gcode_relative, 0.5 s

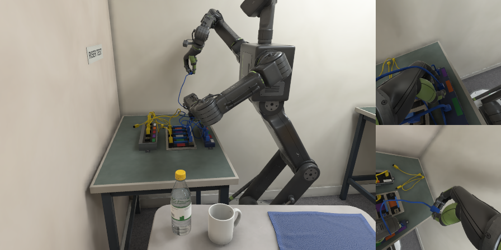R 349 -214 337, -16 -7 -98, 63 -78 -4, 12, tips 16 33 124, 23 60 125, 6 60 124, -10 43 56, -22 42 51. L 295 -124 54, -34 -10 -93, -11 99 -7, 19, tips 15 -25 124, 15 -73 125, 6 -44 77, -10 -41 65, -22 -39 59. Base. Camera 427 1213 553, -4 -94 -35, -100 4 -1

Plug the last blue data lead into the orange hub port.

T1 G91 G1 X0.0 Y0.0 Z0.0 A0.0 B0.0 C0.0 S0.0
T1 M100 (middle) -0.5 1.3 1.3
T2 G91 G1 X9.5 Y4.5 Z70.0 A0.0 B0.0 C0.0 S15.7
T2 M100 (index) 0.3 5.1 0.3
T2 M100 (middle) 0.1 1.2 -2.3
T2 M100 (ring) 0.0 1.1 0.3
